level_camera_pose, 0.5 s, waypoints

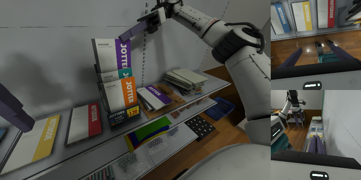R -49 46 412, -79 41 -46, -45 13 89, 5. L -270 153 68, 0 100 0, 88 0 47, 128. Base. Head -28 36. Camera 416, 0 59 81, 100 0 0
R488511353421541454455513589005 L433538267500600500588500547128 B500500500 E500500

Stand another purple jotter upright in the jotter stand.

R485519350423545454455513588000
